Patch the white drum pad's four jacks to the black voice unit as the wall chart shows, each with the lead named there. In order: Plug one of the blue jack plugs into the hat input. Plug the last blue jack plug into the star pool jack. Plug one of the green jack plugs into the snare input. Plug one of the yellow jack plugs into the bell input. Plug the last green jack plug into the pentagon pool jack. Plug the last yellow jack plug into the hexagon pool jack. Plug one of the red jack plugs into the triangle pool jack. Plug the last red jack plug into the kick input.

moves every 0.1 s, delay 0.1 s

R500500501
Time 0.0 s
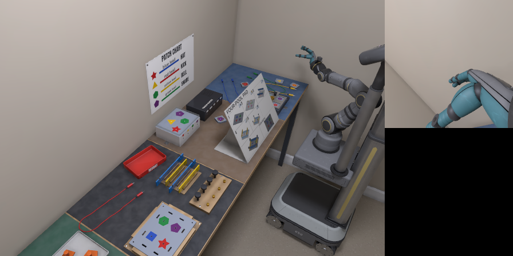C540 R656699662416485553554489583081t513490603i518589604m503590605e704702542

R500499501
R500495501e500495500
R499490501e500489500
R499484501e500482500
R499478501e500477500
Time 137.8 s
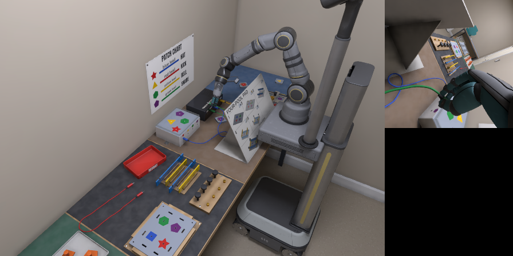C540 R527732575476597504468496405005t513529604i521545605m506547605e602642574

B500519500
hold
hold
hold
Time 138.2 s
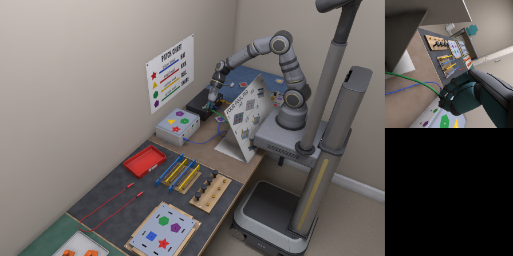C540 R520732565476597504468496405005t513529604i521545605m506547605e597642566

hold
hold
hold
hold
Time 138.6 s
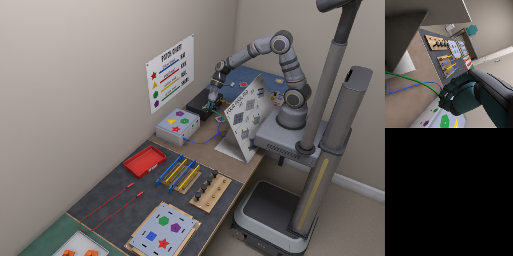C540 R520732565476597504468495405005t513529604i521545605m506547605e597642566

R499516499502495503500
R498532498503491507500
R498549496504489509500
R499556496505489509500
R501553496504492507500
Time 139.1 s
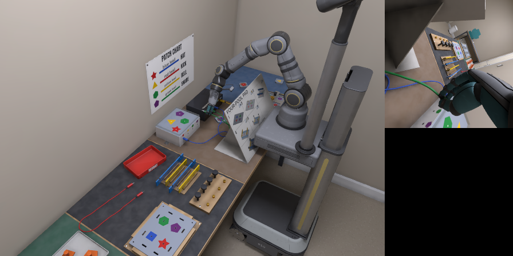C540 R520740565470595504475496403005t513529604i521545605m506547605e594645569

R502545497503495504500
R502529498
R502515499
hold
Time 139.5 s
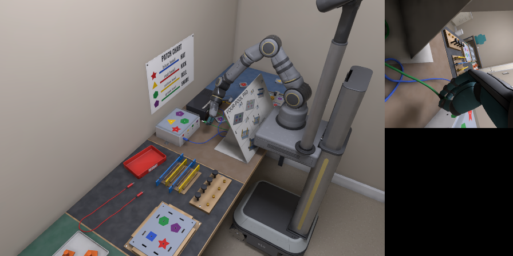C540 R520755564465593505482498402005t513529604i521545605m506547605e588651575

hold
hold
R498502501501505495500
R497505500502510490500
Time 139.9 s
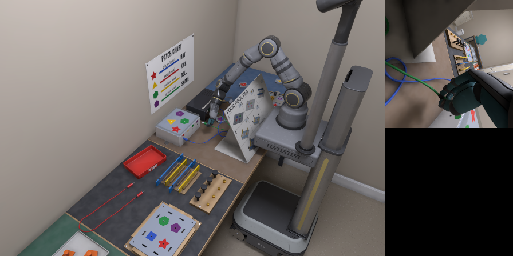C540 R520756563464593505482499402005t513529604i521545605m506547605e587652576

R495507500503515485500
R495508499504517484500
R495508500505518484500
R495509500506518484500
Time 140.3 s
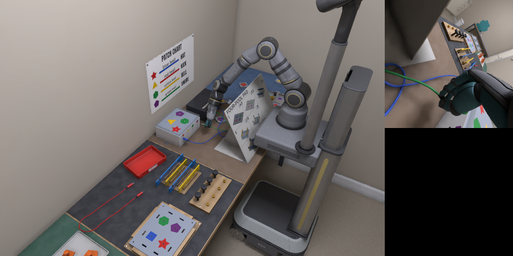C540 R519759564481597513468506406005t513529604i521545605m506547605e585652572

R494509501507517484500
R491509502508517485500
R488507505507514488500
R485505507506510492500
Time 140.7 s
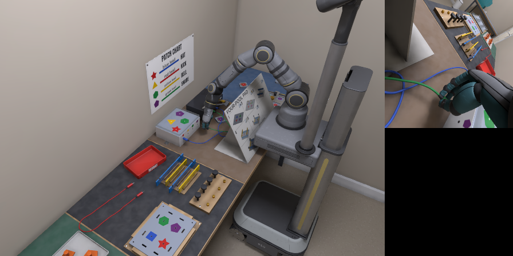C540 R518762564501598522453520414005t513529604i521545605m506547605e580654565

R488502507
hold
R498500502501501499500
hold
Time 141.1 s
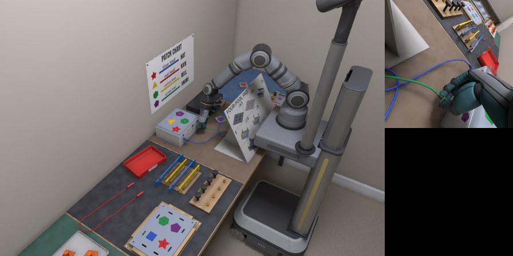C540 R514763566507596526448526418005t513529604i521545605m506547605e576656562

hold
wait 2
R499499502499501500500
R498499503
R497499503
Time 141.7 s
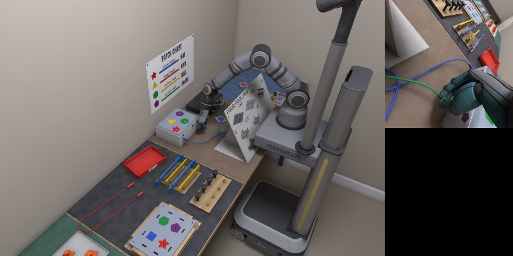C540 R514763566508596526448526418005t513529604i521545605m506547605e575656561

R496500503
R496500503
R496500503
R497499503
